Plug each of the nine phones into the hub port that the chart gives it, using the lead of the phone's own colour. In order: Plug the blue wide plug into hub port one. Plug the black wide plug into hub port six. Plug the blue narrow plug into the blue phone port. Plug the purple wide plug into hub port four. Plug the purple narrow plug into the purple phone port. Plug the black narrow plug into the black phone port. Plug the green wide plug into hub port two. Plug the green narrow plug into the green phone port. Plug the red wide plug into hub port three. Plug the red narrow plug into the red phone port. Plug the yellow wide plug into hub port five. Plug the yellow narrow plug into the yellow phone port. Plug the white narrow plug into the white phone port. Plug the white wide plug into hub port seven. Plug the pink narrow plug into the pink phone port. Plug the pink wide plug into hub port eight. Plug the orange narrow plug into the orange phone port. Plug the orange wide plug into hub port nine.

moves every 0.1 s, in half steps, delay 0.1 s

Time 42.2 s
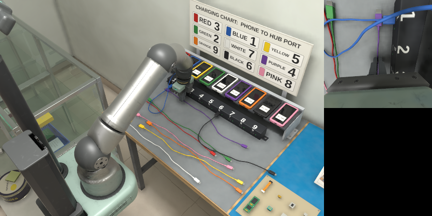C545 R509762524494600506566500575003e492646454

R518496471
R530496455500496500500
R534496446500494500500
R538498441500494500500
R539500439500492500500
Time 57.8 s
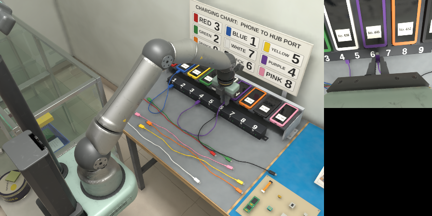C545 R556740494506600506569500428012e490635443

R505500504501500498500
hold
R500500500
hold
R502500501
R506500502
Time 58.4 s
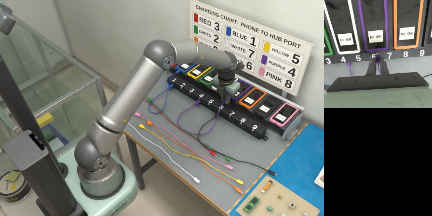C545 R557740495507600506569500428012e490637444

R509502505
R508502506
R507500508
R508500509
R511500511
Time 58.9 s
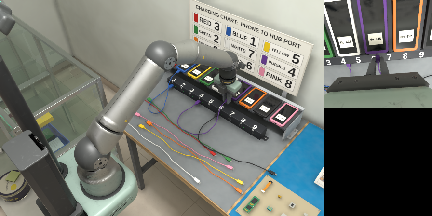C545 R558741496506600506569500428012e491638445

R513500513
R513500513
R516500515
R502502501500500500500
R502502501502500497500
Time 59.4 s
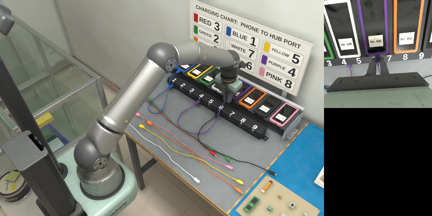C545 R559740497505600505569500428012e493641446

hold
hold
hold
R502500501
hold
R500500500501500498500
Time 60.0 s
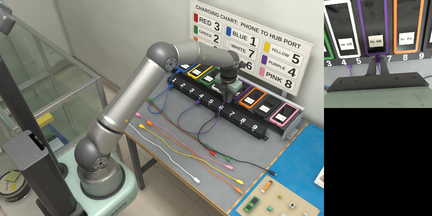C545 R559741497506600506569500428012e492640446

R497500498
hold
hold
hold
R498500499500500500510
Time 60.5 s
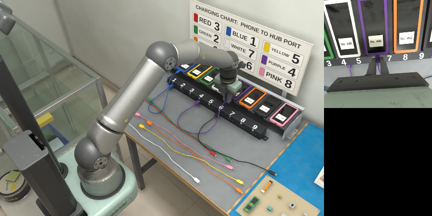C545 R559741497507600506569500428012e492639445

R498500499500500500509
hold
hold
R499490492500502500500
R496472479500506500500
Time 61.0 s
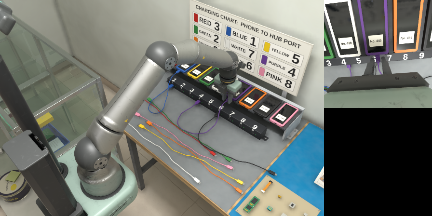C545 R559741497507600506569500428021e492639445

R500466464500520500500
R507478452499540502500
R512492441500552503500
R518498433500554500500
R526502424500556500500
